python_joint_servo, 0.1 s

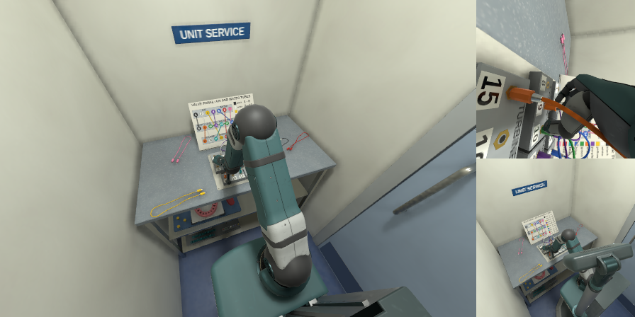R joints -4 36 123 -34 -55, 626 20 48, 49 -46 -74, 71 70 4, 11, tips 17 28 107, 17 66 108, 6 43 76. Torso joints 639. Base. Head -19 47. Camera 15 147 740, 65 -22 -73, -32 -95 0
arm.servo_j([-0.069, 0.623, 2.146, -0.590, -0.953])
arm.gripper.move(0.011)
arm.move_thumb(0.017, 0.028, 0.107)
arm.move_index(0.017, 0.066, 0.108)
arm.move_middle(0.006, 0.043, 0.076)
torso.move(0.639)
base.move(0.000, 0.000, 0.000)
head.move(-0.327, 0.820)

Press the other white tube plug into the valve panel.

arm.servo_j([-0.092, 0.547, 2.196, -0.564, -0.950])
arm.move_thumb(0.017, 0.028, 0.106)
arm.move_middle(0.006, 0.044, 0.077)
